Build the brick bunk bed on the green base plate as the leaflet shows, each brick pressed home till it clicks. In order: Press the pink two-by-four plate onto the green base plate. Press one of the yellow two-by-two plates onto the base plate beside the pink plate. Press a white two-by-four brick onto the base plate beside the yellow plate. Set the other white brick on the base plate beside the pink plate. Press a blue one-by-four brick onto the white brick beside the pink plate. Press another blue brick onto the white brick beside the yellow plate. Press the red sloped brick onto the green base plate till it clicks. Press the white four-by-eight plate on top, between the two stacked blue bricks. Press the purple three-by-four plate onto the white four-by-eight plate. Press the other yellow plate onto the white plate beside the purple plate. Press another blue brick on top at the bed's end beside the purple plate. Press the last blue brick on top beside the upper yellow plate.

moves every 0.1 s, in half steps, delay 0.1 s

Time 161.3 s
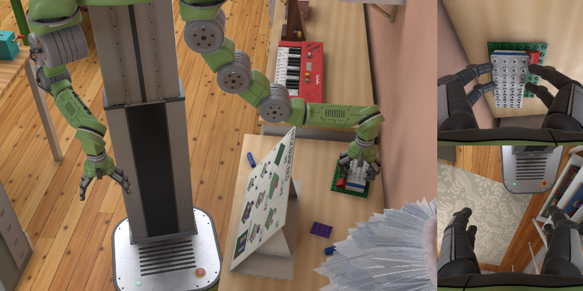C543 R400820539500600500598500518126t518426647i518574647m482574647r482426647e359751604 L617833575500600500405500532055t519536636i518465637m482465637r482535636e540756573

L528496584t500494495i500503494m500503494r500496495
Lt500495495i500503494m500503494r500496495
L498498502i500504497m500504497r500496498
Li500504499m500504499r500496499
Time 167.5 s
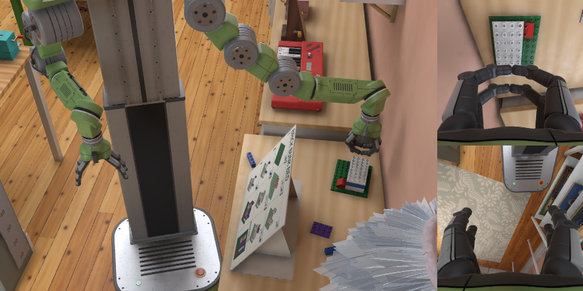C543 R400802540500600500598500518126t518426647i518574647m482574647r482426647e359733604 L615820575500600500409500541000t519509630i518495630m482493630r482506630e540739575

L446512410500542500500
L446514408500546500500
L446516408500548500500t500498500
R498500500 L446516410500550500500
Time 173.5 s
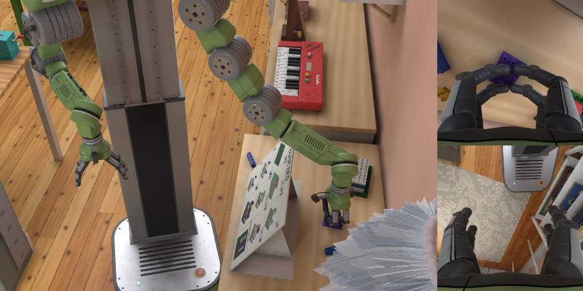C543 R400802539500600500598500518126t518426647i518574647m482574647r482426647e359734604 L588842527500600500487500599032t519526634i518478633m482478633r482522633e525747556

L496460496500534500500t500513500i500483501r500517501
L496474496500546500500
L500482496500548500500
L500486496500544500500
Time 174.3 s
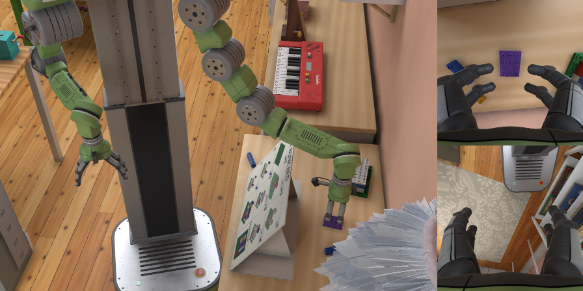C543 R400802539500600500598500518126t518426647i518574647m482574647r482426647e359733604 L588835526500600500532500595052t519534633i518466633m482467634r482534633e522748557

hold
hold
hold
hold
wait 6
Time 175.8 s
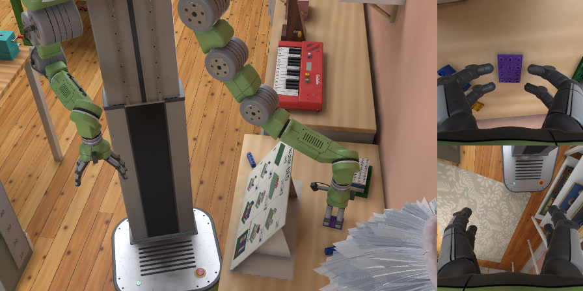C543 R400802539500600500598500518126t518426647i518574647m482574647r482426647e359733604 L588845526500600500532500595052t519534633i518466633m482467634r482534633e526746555

L498528500
L498518500t500496497i500503497m500502497r500498497
L498510500t500494497i500505497m500504497r500495497
Lt500495498
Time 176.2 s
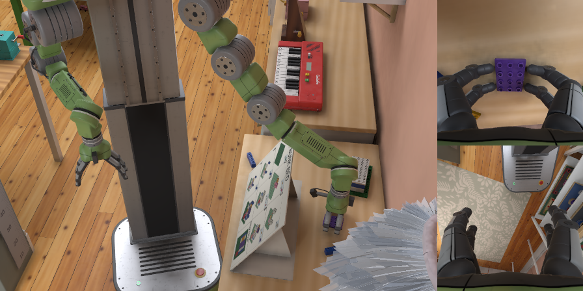C543 R400802539500600500598500518126t518426647i518574647m482574647r482426647e359733604 L588849525500600500532500595045t519530630i518469631m482469631r482531631e530744553

Li500504499m500504499r500496499
L498500500t500504502i500501500m500505500r500495500
Lt500501501i500505498m500505498r500495498
Lt500499500i500506498m500505498
Lm500505498r500495498
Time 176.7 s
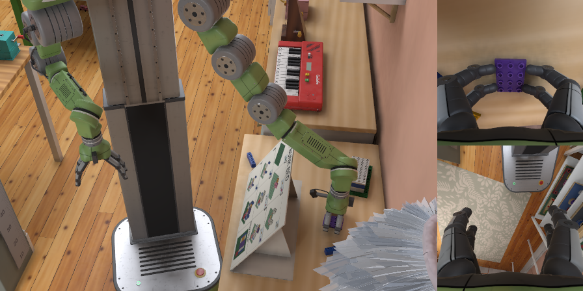C543 R400802539500600500598500518126t518426647i518574647m482574647r482426647e359733604 L588849525500600500532500595043t519531632i518472630m482472630r482529630e530743553

Lt500498500
L498500502
L498488502
L501474506
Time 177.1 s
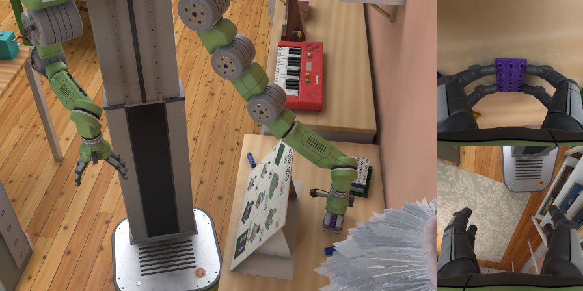C543 R400802539500600500598500518126t518426647i518574647m482574647r482426647e359733604 L588848525500600500532500595041t519530632i518473630m482473630r482529630e529744554

L517456529m500504499r500494498
L535442557t500498499i500505498m500505498r500493497
L547442576t500497499i500506498m500506498r500492497
L550448584m500507498r500491497
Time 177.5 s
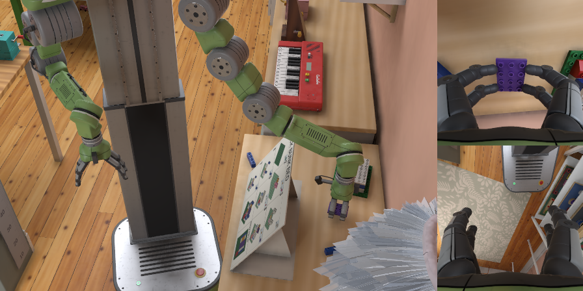C543 R400802539500600500598500518126t518426647i518574647m482574647r482426647e359733604 L595837536500600499532501595041t519530632i518473630m482473630r482529630e527746560

L550450586502502500500t500496499i500508497m500508497
L550450586m500509497r500489496
L550450586t500495499i500509497r500488496
L548450586t500494498i500510496m500510496r500487495
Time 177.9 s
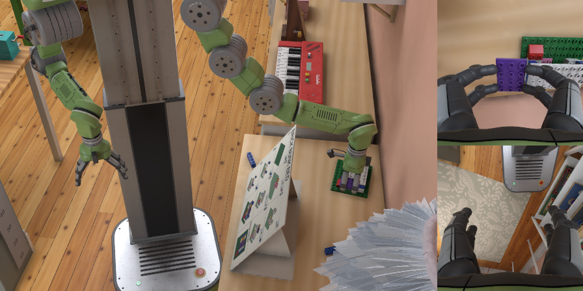C543 R400802539500600500598500518126t518426647i518574647m482574647r482426647e359733604 L607825558500600500533500595041t519530632i518473630m482473630r482529630e532744567

L543452580i500511496m500511496
L538458569
L529472550
L519480530
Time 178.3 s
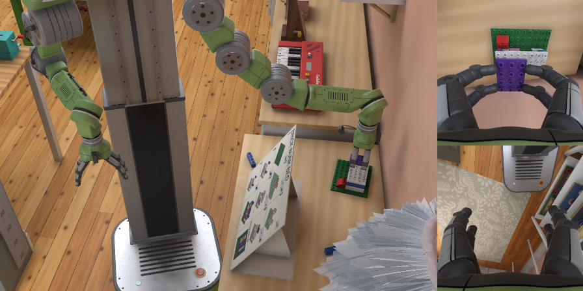C543 R400802540500600500598500518126t518426647i518574647m482574647r482426647e359733604 L615818571500600500533500595041t519530632i518473630m482473630r482529630e539738573

L507490513
L500496504
hold
hold
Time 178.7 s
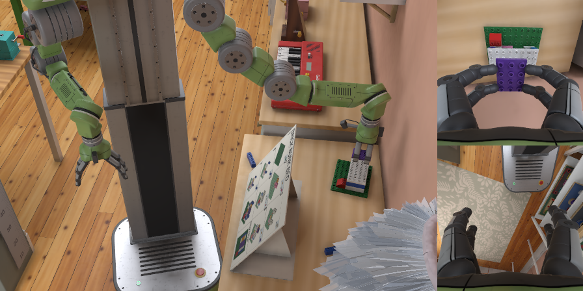C543 R400802539500600500598500518126t518426647i518574647m482574647r482426647e359733604 L616817572500600500533500595041t519530632i518473630m482473630r482529630e540738574

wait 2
R498506500 L498502500
R498518500e500518500 L498516498e502518500
R498534498e500538500 L498532498e502536500
R498544498e500546500 L498544500e502544500
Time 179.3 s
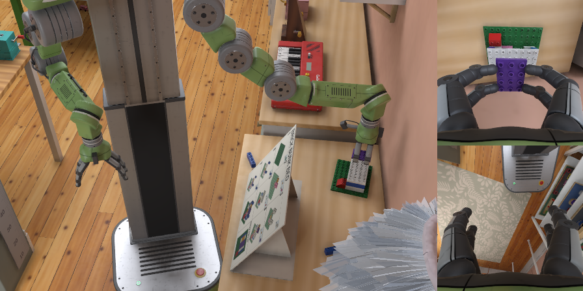C543 R400805540500600500598500518126t518426647i518574647m482574647r482426647e359738604 L616820572500600500533500595041t519530632i518473630m482473630r482529630e541741574

R498548500e500544498 L498546500e504542500
R498546500e498542498 L498544500e502542500
R498534500e498540500 L498532500e500544500
R498516500 L498514500e500526500
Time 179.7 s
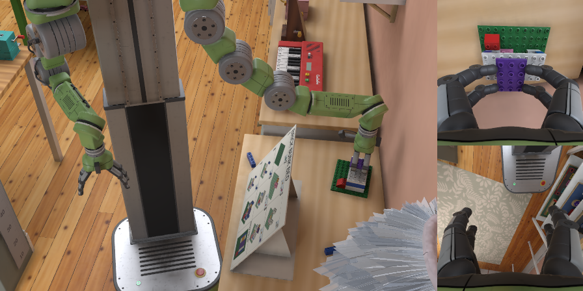C543 R400816540500600500598500518126t518426647i518574647m482574647r482426647e359747604 L616831572500600500533500595041t519530632i518473630m482473630r482529630e541751574

Le502506500
hold
hold
hold
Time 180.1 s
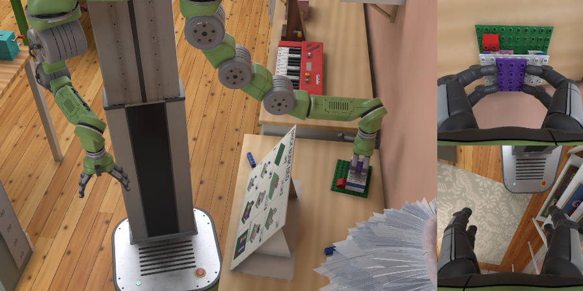C543 R400817539500600500598500518126t518426647i518574647m482574647r482426647e359748604 L616831572500600500533500595041t519530632i518473630m482473630r482529630e540752574

hold
hold
L498500498498500500500
hold
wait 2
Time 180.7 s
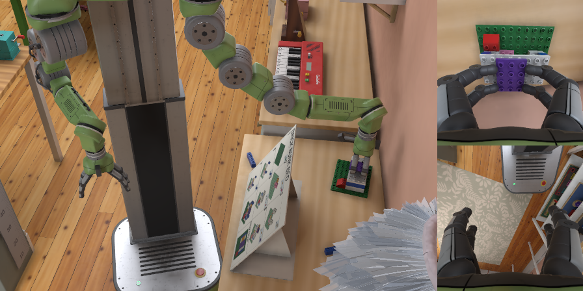C543 R400817539500600500598500518126t518426647i518574647m482574647r482426647e359748604 L616831572500600499533501595041t519530632i518473630m482473630r482529630e541752574

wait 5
L498504498504500502500
L500510498508498501500
L500510498
L500506498
